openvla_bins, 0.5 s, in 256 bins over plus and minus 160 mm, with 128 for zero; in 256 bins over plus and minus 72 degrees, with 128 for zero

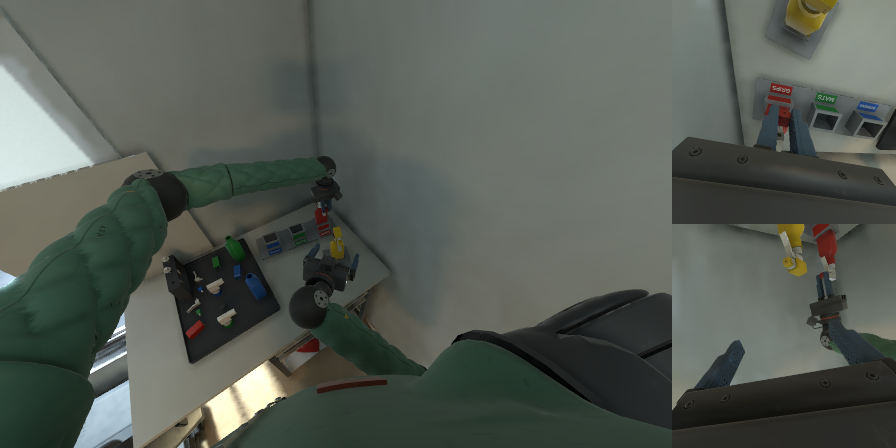R 1 86 659, 28 -44 86, -95 -23 19, 110. L -43 -65 974, 0 66 75, -91 31 -27, 15. Base. Camera 900, 0 -66 -75

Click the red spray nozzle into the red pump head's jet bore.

128 128 128 128 128 128 255 123 119 135 127 129 128 21 128 128 128
